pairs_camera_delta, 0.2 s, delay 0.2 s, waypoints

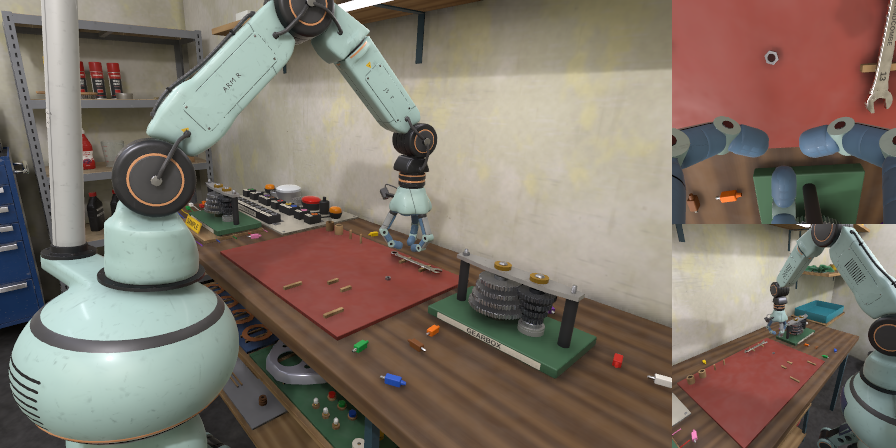R 169 57 951, 0 95 30, 100 -2 7, 25, tips 0 -20 132, 18 10 132, -18 10 133. Base. Camera 1246, 1 -95 -30

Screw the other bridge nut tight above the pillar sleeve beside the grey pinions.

position x=-12 y=+14 z=+15 rotation rx=+0.1 ry=-16.9 rz=-5.3 grip=-1 thumb thumb_x=+0 thumb_y=+0 thumb_z=+0 index index_x=+0 index_y=+1 index_z=+0 middle middle_x=+0 middle_y=+0 middle_z=+0 | base forward=+0 left=+0 turn_left=+0.0
